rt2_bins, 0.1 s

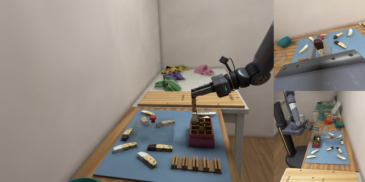R 452 -213 213, 94 13 -31, 15 -99 5, 26. Base. Camera 360 604 463, 37 -89 -27, -93 -36 -8

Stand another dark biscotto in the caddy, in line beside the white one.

0 127 128 126 130 126 125 199 128 128 128
